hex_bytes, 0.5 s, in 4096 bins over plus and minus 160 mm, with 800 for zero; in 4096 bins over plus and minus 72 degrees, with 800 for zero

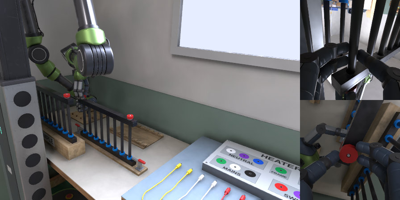R -335 369 1068, 0 100 -2, -22 -2 -98, 24, tips 0 -23 145, 12 17 146, -12 18 146. L -339 444 1075, 2 0 -100, 100 0 2, 8, tips 0 17 146, 12 -8 145, -12 -8 145. Base. Camera 619, 1 34 94, 100 -3 0

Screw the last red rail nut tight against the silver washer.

8007FF802800803693D138008008008008008008008008007FF7FD803800800800FFF800800800800800800800800800800800800
